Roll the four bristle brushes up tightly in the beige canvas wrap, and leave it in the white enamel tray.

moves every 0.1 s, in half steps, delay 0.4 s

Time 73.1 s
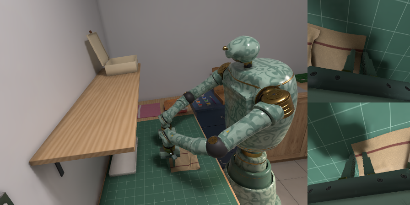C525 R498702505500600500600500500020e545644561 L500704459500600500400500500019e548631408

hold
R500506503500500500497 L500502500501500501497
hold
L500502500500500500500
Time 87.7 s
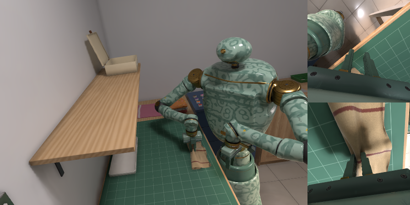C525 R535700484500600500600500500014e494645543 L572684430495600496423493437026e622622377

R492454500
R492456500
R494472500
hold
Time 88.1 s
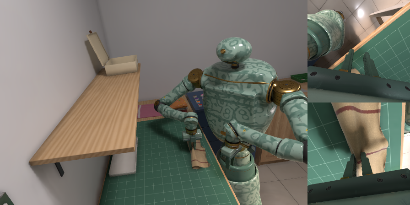C525 R535695484500600500600500500014e492643542 L572684430495600496423493437026e622622377

hold
hold
hold
hold
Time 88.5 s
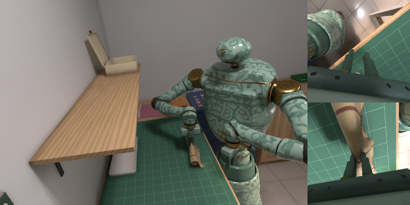C525 R533687484500600500600500500014e489637541 L572684430495600496423493437026e622622377

R466486503e496490524
R431472504
R411468507
R401468505499500501500
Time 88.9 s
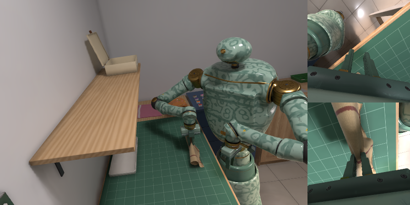C525 R533687484500600500600500500014e489637541 L572684430495600496423493437026e622622377

R394474507499500504500
R391482507500500508500
R388490507500498511500
R388494507500498514500
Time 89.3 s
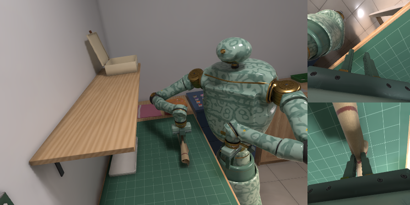C525 R518681485500600500600500500014e487632548 L572684430495600496423493437026e622622377

R390498508500498514500
R388498507500498514500
R390500505499498513500
R388498507500498514500
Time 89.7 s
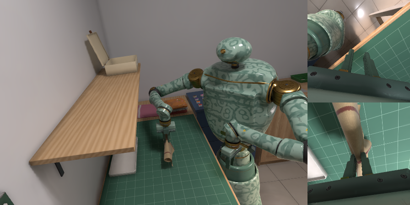C525 R493678486495600500600505501014e486625557 L572684430495600496423493437026e622622377

R388498507500500514500
R390498505499500516500
R390500505499498516500
R390500505500498514500
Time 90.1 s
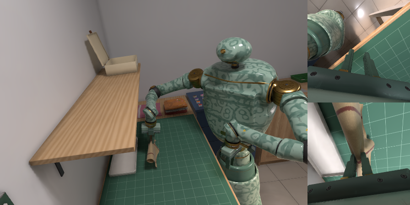C525 R469678488486599499599514503014e487624560 L572684430495600496423493437026e622622377

R391500504500498514500
R398504505499498513500
R414510504499498510500
R431518501
